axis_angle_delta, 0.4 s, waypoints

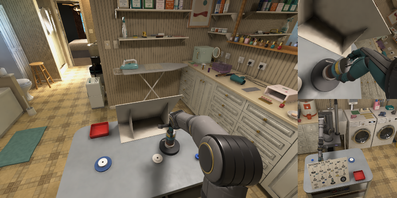R 539 -105 984, -1 0 -100, 94 -33 -1, 52, tips 13 7 105, 18 71 105, 3 71 105. Base. Camera 28 139 1537, 84 -19 -51, -22 -98 0

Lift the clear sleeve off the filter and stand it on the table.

position: 0.2 1.2 13.5; rotation: -0.02 -0.02 1.00 13.6; gripper: 3.7; thumb: 0.1 1.4 -0.1; index: 0.0 -1.0 -0.1; middle: 0.0 -0.4 -0.1
base: 0.0 0.0 0.0
